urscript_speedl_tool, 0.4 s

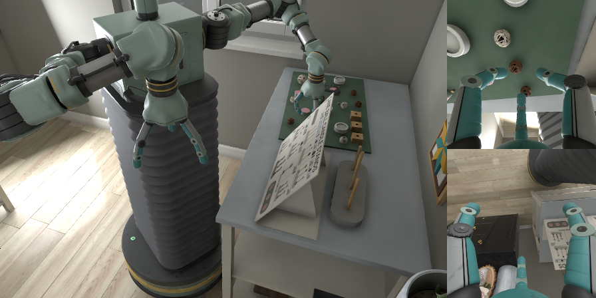R -120 486 579, 0 100 0, 82 0 58, 142, tips 0 -82 147, 71 41 147, -71 41 147. L 349 783 1158, -1 100 0, 16 0 -99, 57, tips 0 37 146, 31 -18 147, -31 -18 146. Base. Camera 857, 0 65 76, 100 0 0

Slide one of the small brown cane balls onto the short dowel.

speedl(in_tool([0.000, 0.000, 0.000, 0.00, 0.00, 0.00]), a=5) # right
rq_move(0) # right
set_thumb([0.000, 0.000, 0.000]) # right
set_index([0.000, 0.000, 0.000]) # right
set_middle([0.000, 0.000, 0.000]) # right
speedl(in_tool([0.013, -0.007, 0.020, 0.00, 0.00, 0.00]), a=5) # left
rq_move(153) # left
set_thumb([0.000, 0.000, 0.000]) # left
set_index([0.000, 0.000, 0.000]) # left
set_middle([0.000, 0.000, 0.000]) # left
set_base([0.000, 0.000, 0.000])
